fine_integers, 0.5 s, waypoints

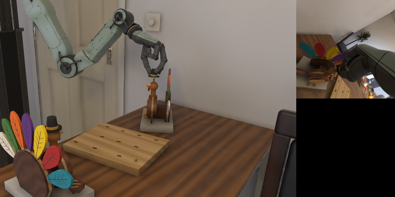R 684 -86 227, 16 -40 -90, 97 -8 21, 15, tips 19 38 148, 31 73 150, 8 72 150, -14 52 67. Camera 925 -1183 477, -22 92 -32, 97 24 4
68391,-8639,22739,20315,18012,-2036,1541,1921,3750,14826,3067,7251,14985,789,7151,14976,-1373,5186,6712

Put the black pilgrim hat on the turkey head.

68440,-8724,22507,20684,18230,-1457,59,2154,5534,14300,2875,6188,14608,766,6335,14657,-1372,5214,6719
